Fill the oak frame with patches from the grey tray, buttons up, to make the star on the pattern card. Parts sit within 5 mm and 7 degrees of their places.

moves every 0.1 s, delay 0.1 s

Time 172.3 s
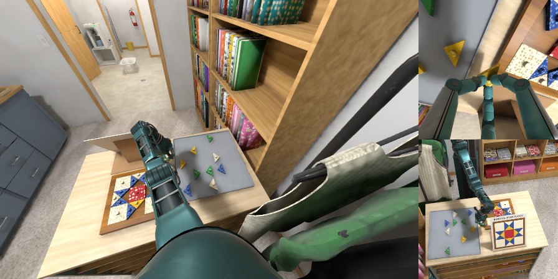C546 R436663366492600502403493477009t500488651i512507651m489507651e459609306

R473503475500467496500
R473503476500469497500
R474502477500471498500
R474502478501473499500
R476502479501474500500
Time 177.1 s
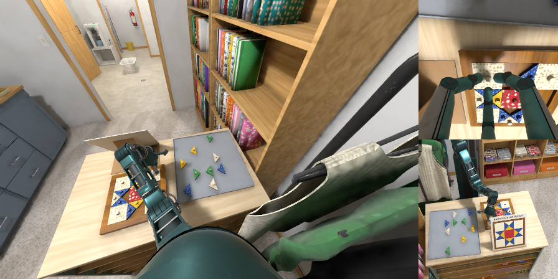C546 R427665353499600500474499404023t500480652i517510653m483510653e462630288

R553508533500517499500
R548512531501515500500
R542515526501513500500
R530513518500510500500
R518509511500506499500
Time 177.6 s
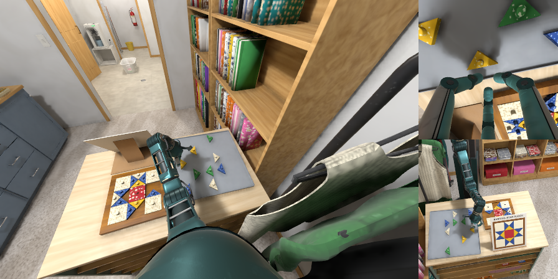C546 R454670369499600500447499415023t500480652i518510653m483510653e473628297

R507505505
R502502501
R500500500501500500500
hold
R500501500t500503500i497498500m503498500
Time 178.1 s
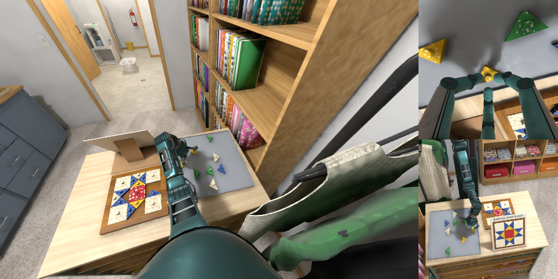C546 R459673372500600500443500418023t500480652i518510653m483510653e475627299

R500507500t500505500i495497500m505497500
R500513499t500505500
R500510500t500505500i495497500m505497500
R500504500t500501500i498499499m502499499
Rt500504498i493496497m506496497
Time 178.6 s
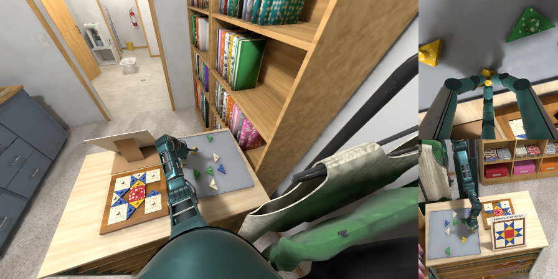C546 R459676372500600500443500418013t500485653i513507653m487507653e475628298

R500501500t500508495i488493493m512493493
R500497501t500512494i485491491m515491491
R500491500
R498483498t500510495
R495479494
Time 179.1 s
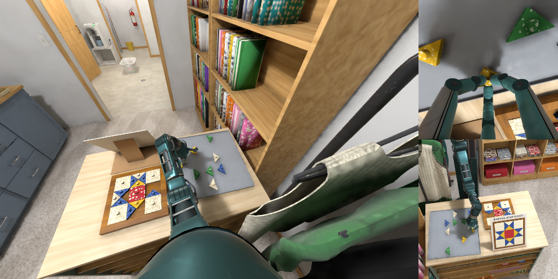C546 R459675372500600500443500418009t500487652i511506652m489506652e475628298

R487479486
R479483477500499500500
R471489468499498500500
R465495462499498500500
R462499458500498500500
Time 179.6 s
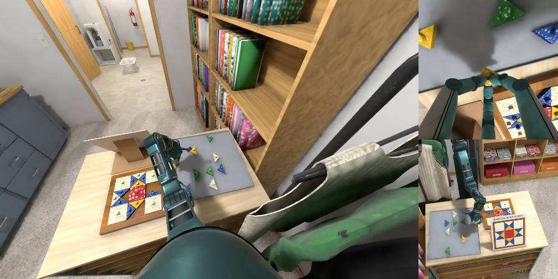C546 R450666363500600500444500417009t500487652i511506652m489506652e471630294

R462501457500498500500
R462501458499498500500
R463502459499498500500
R466504462499498500500
R471505468499498500500
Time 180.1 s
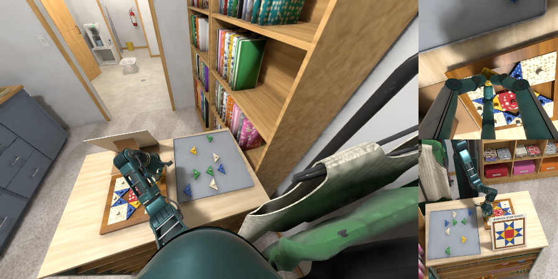C546 R430666340500600501447501415009t500487652i511506652m489506652e462634281

R479504477
R487503486
R494502494
hold
hold
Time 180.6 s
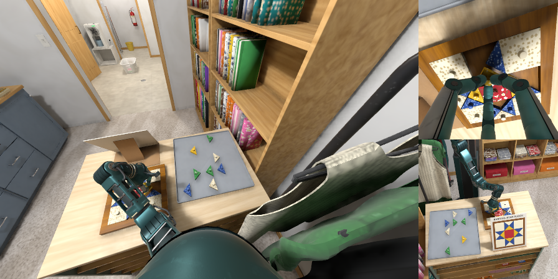C546 R420668330500600500448500414009t500487652i511506652m489506652e458635276

hold
R500505500500499500500
R500511499
R500512499
R500509500
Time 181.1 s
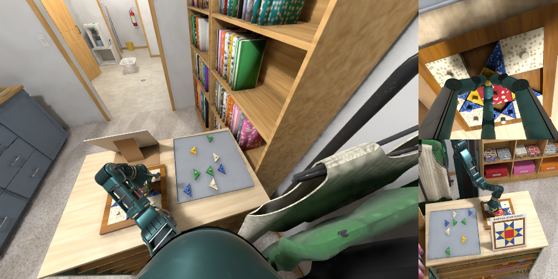C546 R420671329500600500449500414009t500487652i511506652m489506652e459635276

R500507500
R499507499
R499505499
R500503500
hold
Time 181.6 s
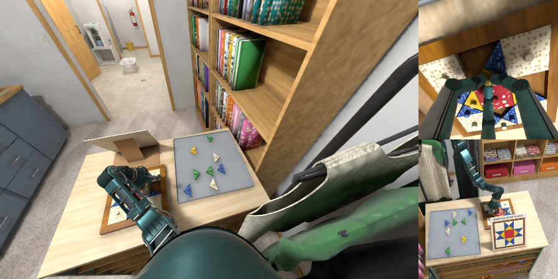C546 R419674329500600500449500414009t500487652i511506652m489506652e459636275

R500501500
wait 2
R500501500t500505497i493496496m507496496
Rt500501500i499500500m501500500
Rt500499500i501500500m499500500
R500500500t500498500i501501500m499501500
R500497500t500498500i502501500m498501500
R501493500t500497500i503501500m498501500
R503487502500501500500t500497500i503502500m497502500
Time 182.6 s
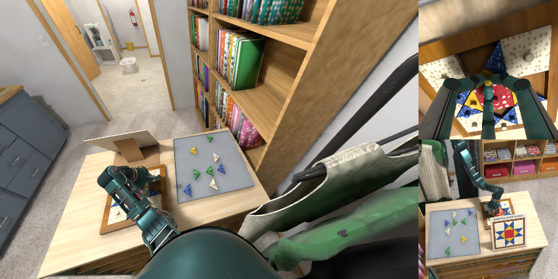C546 R419674329500600500449500414014t500484652i513508652m487507652e459636275

R507484504500503500500i503502500m496502500
R518483510500506500500t500498500
R530486517500509500500i502501500
R542491523500514500500
R551496526500517500500
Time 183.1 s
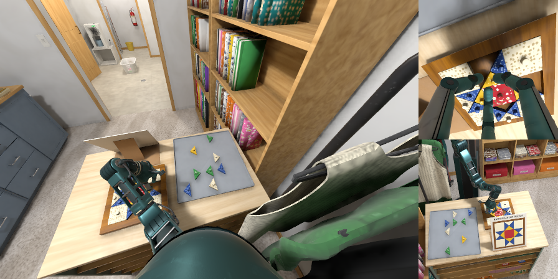C546 R427666333500600500442500419022t500481652i517510652m483510652e461635278

R556499527500518500500
R558500525500518499500
R558500524500518499500
R558500523500518499500
R559500522500518500500
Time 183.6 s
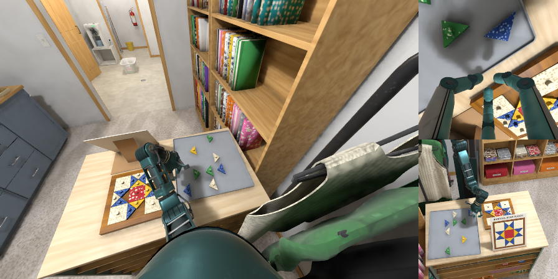C546 R456665347500600500419500442023t500480652i517510652m483510652e473636286

R560500520500519500500
R561500518500519499500
R560500517500518499500
R561503516500518499500
R560508514500518499500
